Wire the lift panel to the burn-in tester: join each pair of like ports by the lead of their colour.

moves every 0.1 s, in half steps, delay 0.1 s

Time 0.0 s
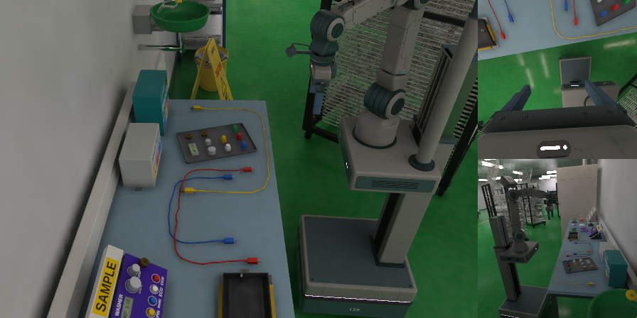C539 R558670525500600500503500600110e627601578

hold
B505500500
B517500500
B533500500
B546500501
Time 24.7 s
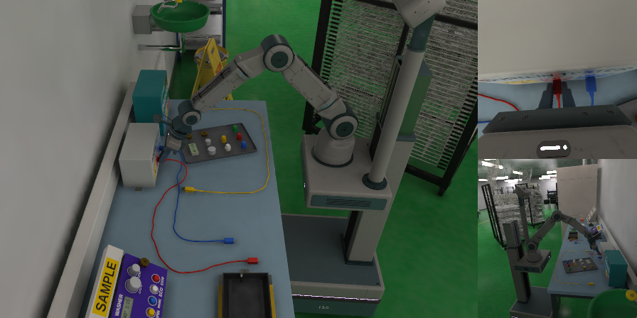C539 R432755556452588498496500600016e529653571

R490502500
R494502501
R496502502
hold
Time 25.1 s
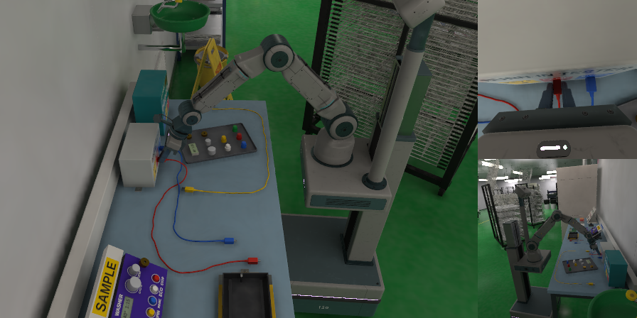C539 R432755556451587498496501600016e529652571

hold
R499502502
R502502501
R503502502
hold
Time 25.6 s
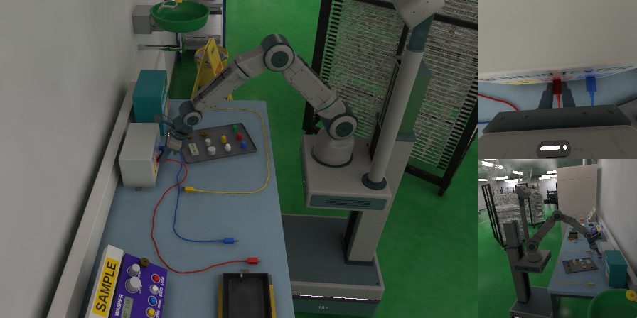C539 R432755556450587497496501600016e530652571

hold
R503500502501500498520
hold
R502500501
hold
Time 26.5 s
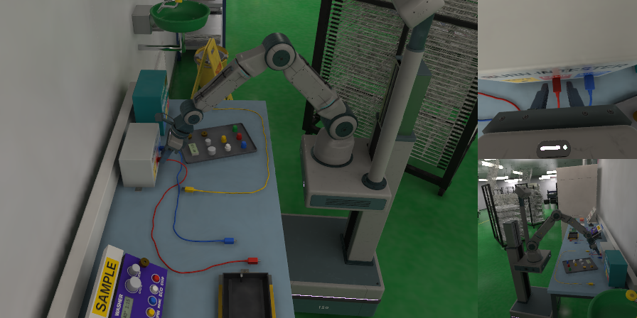C539 R434753557451587498496500600036e532650571

R546446483500502500503
R562454463500504500500
R573472441500506500500
R576492426500508500500
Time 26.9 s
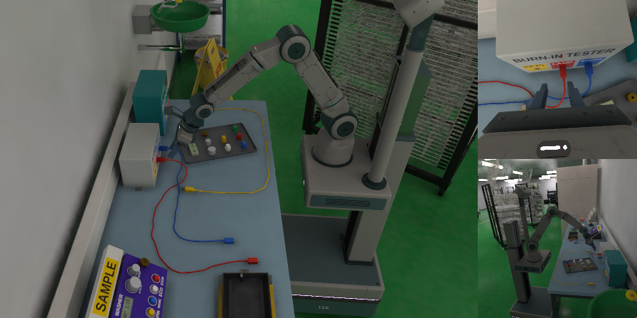C539 R444744551451587499498500600039e541643568

R573510419500510500500
R572524418502510501500
R565532428502510501503
R553534442500508500500
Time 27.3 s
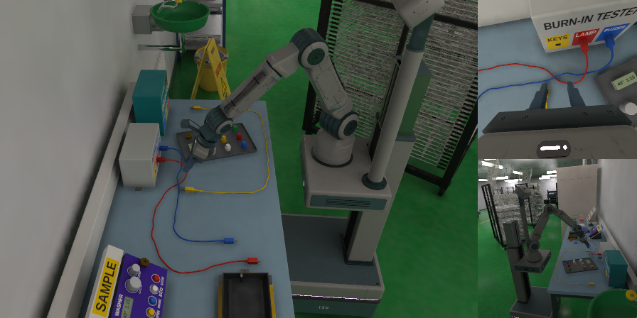C539 R460747534450587502505500600039e552640555

R536532459500504500500
R524522476500502500500
R514512488500502500500
R505506493
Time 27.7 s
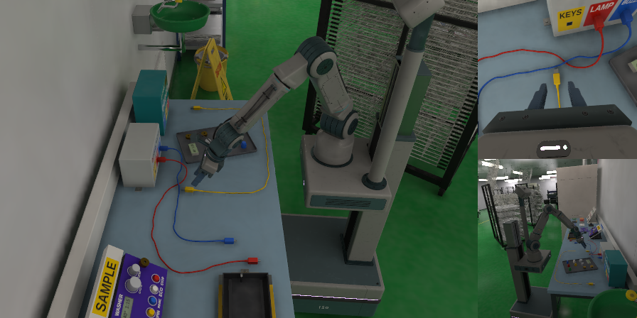C539 R467752526450587504508500600042e556642544

R501502498
hold
hold
hold
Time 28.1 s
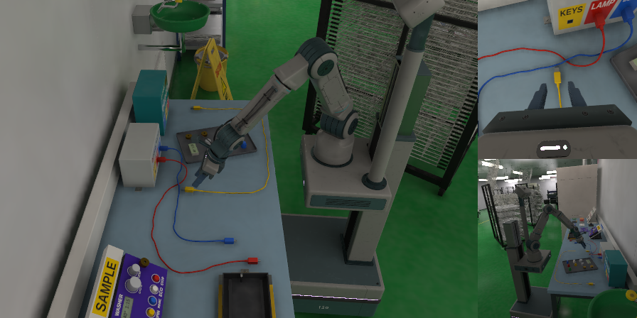C539 R467753526450587504508500600042e557642543

hold
R494510501500500500497
R487524501500500500491
R479538502
R476546503
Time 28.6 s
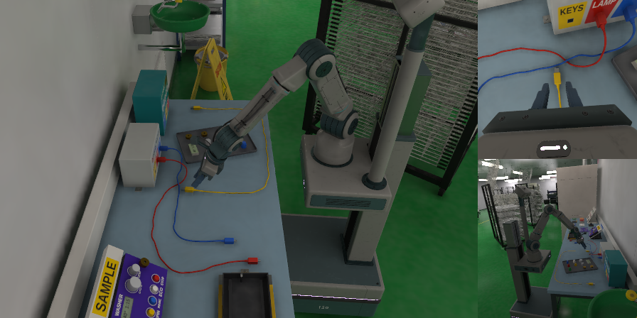C539 R466755526450587504508500600033e555644542

R479538502
R487524501
R494510501
R497504500500500500497
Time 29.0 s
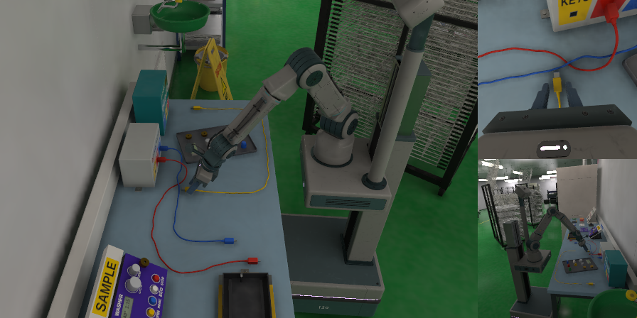C539 R462763526450587504508500600033e549649539

R500500500500500500497
hold
R502500501500500500470
hold
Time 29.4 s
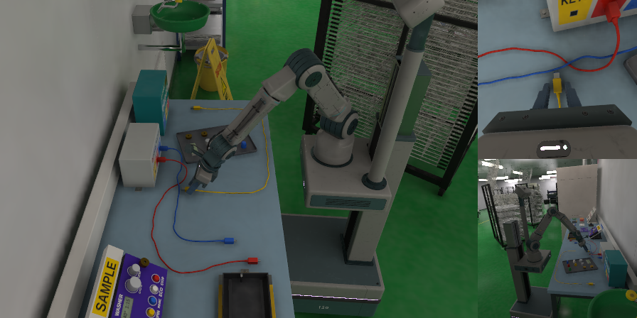C539 R461763526450587504508500600017e549649539

hold
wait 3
R499490502
R499474502500498500500
R493450503499496502500
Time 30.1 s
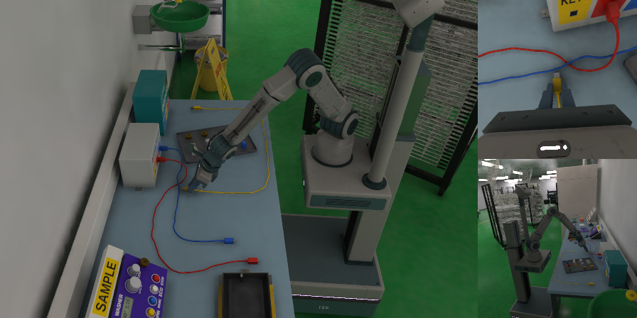C539 R461763526450587504508500600016e549649539

R487434508499492502500
R470434523500490500500
R453446536500488500500
R436478546500488500500
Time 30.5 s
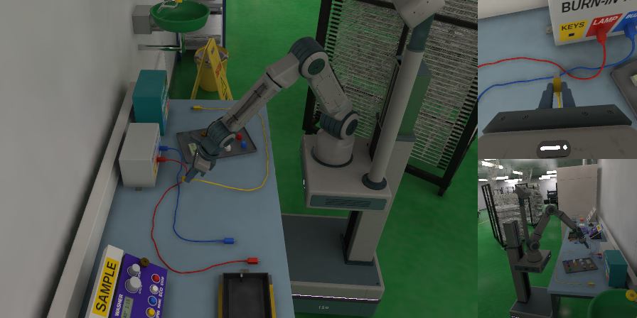C539 R458751529450586502503500600016e551643548

R428510550499490502500
R438534540499494502500
R456542525
R475534512
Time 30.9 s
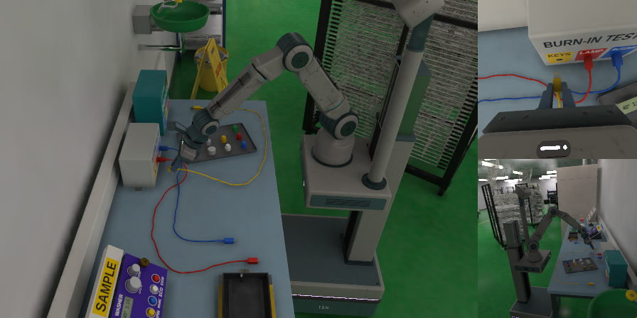C539 R445751538449586498496500600016e540646558

R485522504
R494510501
hold
hold
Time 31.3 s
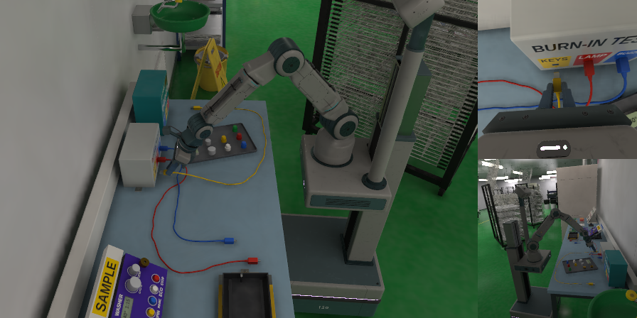C539 R441756540449586498496500600016e536649558

hold
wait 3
R496498499
R491496499
R490496500
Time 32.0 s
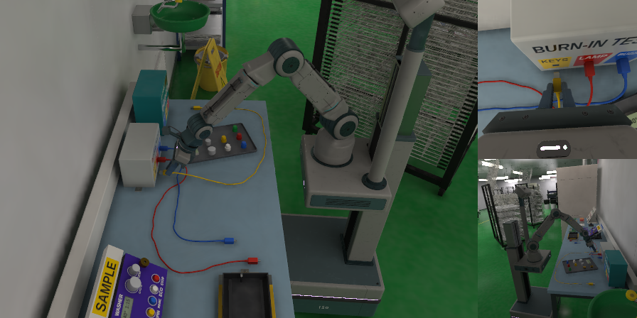C539 R440756540449586498496500600016e535650558

R490496500502500501500
R490496500
R488496499
R488498499
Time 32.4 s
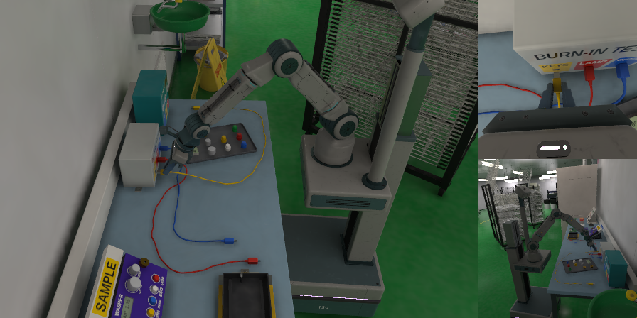C539 R438755540449586498496500600016e535650558

R488500499
R488502499
R487500501
R487502501
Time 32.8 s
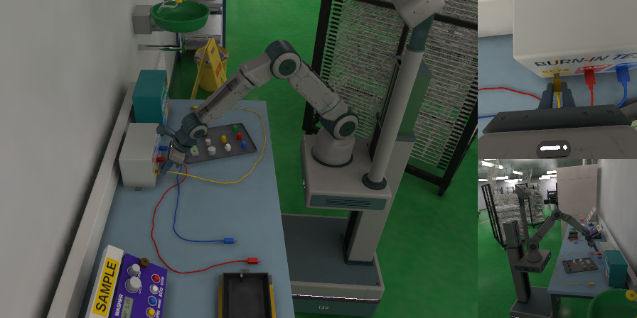C539 R436755539449586498496500600016e533652559

R486502500
R486502500
R481502499
R480502498
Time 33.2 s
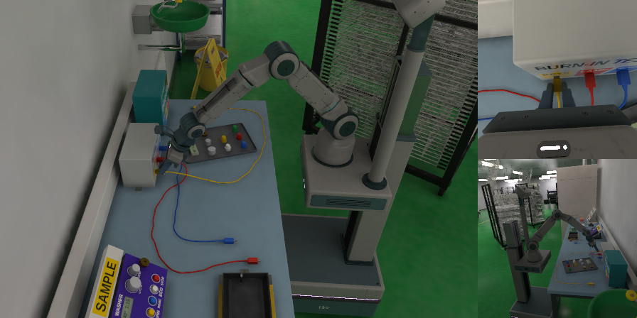C539 R434755539449586499496499600016e532653559

R481502499
R481502499
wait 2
R486502500
R488502499
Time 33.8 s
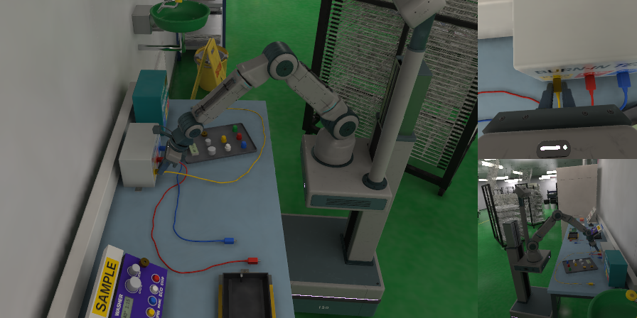C539 R434755539450587499496499600016e531653559

R493502500
R493502500
R493502500
hold
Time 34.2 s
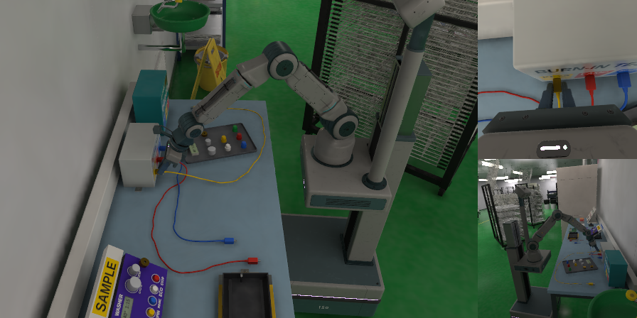C539 R434755539449586498496499600016e531653559

hold
R497502500
R502502501
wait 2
R502502501500500500520
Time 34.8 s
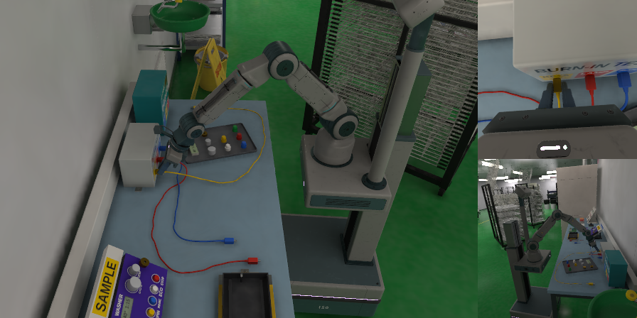C539 R434755539448586498496500600016e532653559

hold
R502500501
hold
R501496498
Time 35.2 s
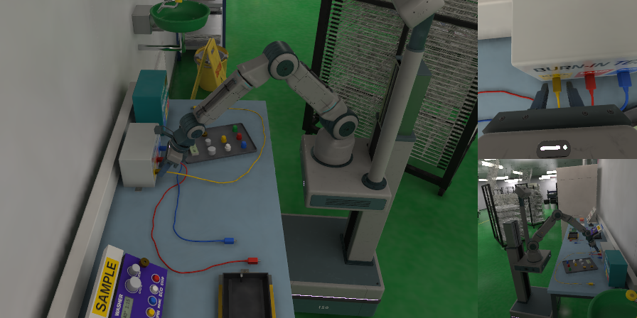C539 R434755540448586498496500600036e532653559

R507488500
R514476500
R531456495500500500503
R545444485500496500500
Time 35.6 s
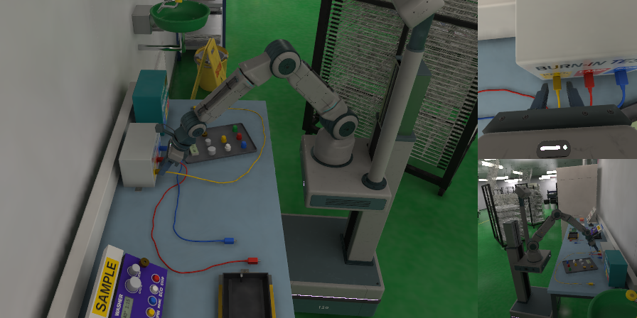C539 R435753540448585498496500600036e534651559

R551452465500468500500
R549472447500438497500
R547490436500420497500
R549498427500416497500
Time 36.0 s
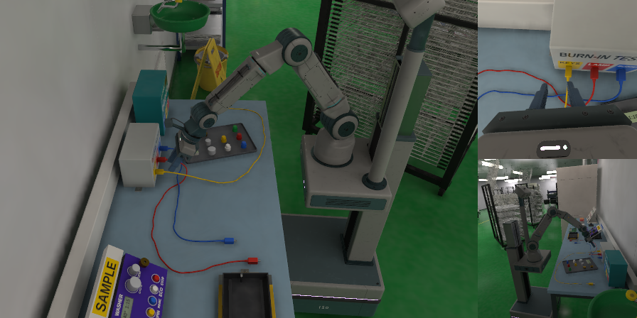C539 R445744532450586487473500596039e541643567

R548500424498414499500
R548500424498414499500
R549498427498414499500
R550500428498412499500e437564559
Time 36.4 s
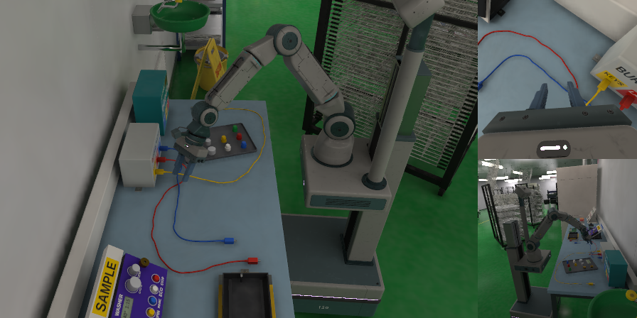C539 R456743516468586461422499563039e534647585

R551500431498414499500e433572541
R551502433498414499500
R554502433498414499500
R553502435500416500500
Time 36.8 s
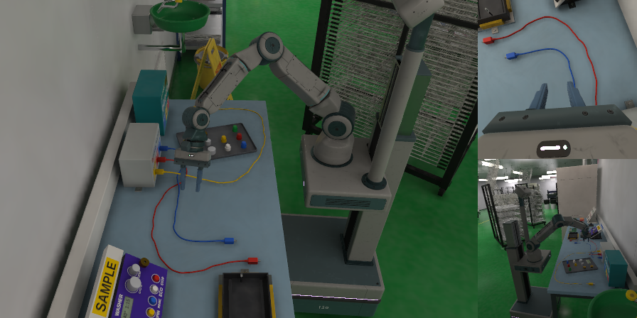C539 R467743501498586450400500503039e521661593

R554504437500416500500
R555506438500414500503
R551512441500414500500
R550516442500416500500
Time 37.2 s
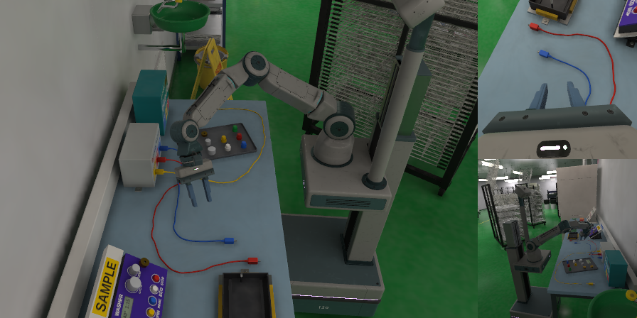C539 R479744486531586461422500437042e508680578

R549524447500416500500
R547528450500418500500
R538530456500426500500
R528528466500438500500
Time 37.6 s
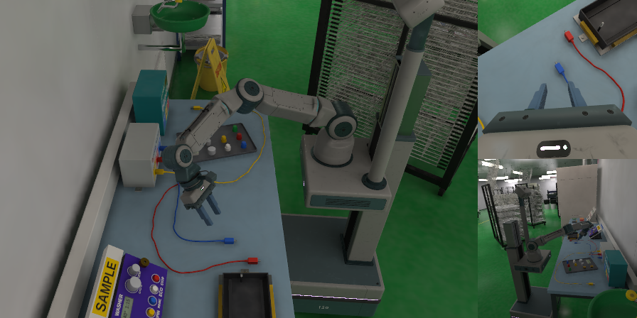C539 R488749474548586486473500404042e507693554

R519520479500456500500
R512512489502474501500
R505506496502488501500
hold
